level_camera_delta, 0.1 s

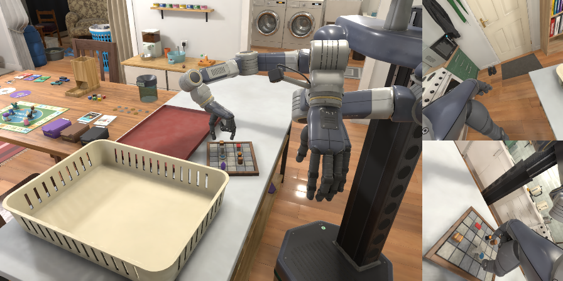R 40 568 992, 1 97 -26, 100 -1 -2, 32, tips 15 14 125, 15 79 126, 6 43 73, -10 41 66, -21 39 59. L 190 375 500, -11 99 3, 2 -2 100, 96, tips 15 12 123, 21 -106 124, 4 -106 125, -13 -107 122, -28 -104 102. Base. Camera 659, 0 51 86, 100 1 0

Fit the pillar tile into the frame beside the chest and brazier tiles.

R516470505500500500504t500498500i500502500m500501501r500500500l501500500 L500500500 B500500500
